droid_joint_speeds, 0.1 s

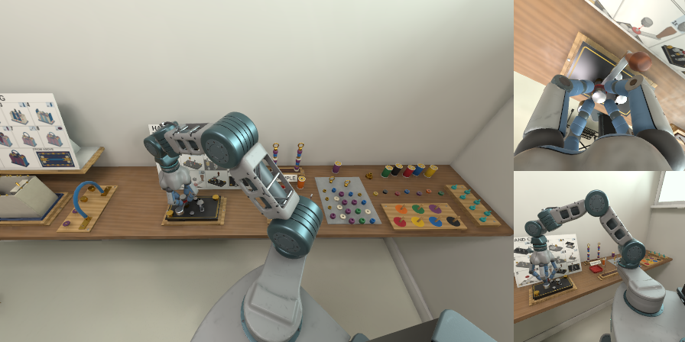R joints 64 -81 35 85 0 60 162, 560 -23 105, 0 0 -100, -83 -56 0, 33, tips 0 -26 157, 25 0 157, 0 26 158, -26 0 158. Torso joints 569. Base. Head -43 45. Camera -1 107 744, 52 -48 -71, -68 -73 0

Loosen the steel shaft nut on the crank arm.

[0.00, 0.00, 0.00, 0.00, 0.00, 0.00, 0.00, 0.85, 0.000, 0.020, 0.000, -0.027, 0.000, -0.001, 0.000, -0.026, 0.000, 0.027, 0.000, -0.001, 0.000, 0.000, 0.000, 0.00, 0.00, 0.00]
